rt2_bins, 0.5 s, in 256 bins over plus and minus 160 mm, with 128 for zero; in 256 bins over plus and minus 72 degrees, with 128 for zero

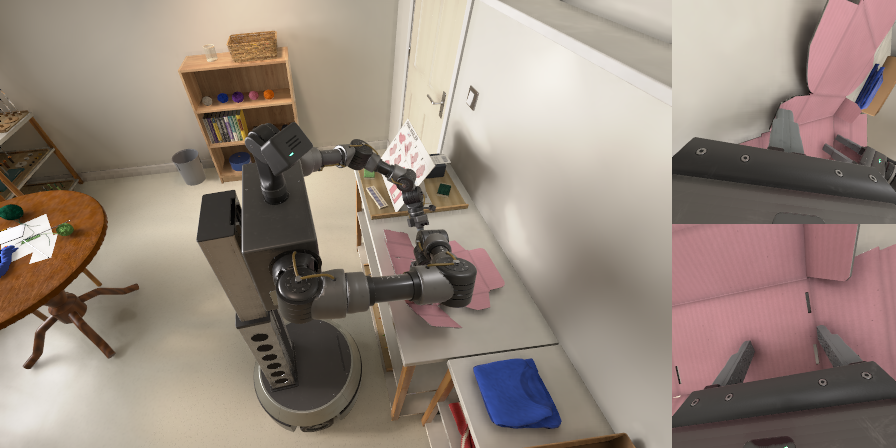R 489 -72 53, 0 0 -100, -1 -100 0, 88. L 611 169 33, 7 -68 -73, -1 -73 69, 0. Base. Camera 107 -677 1127, 10 69 -72, 98 -20 -5

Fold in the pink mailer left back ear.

0 128 129 101 128 128 128 50 136 119 121 128 128 128 255 128 128 128
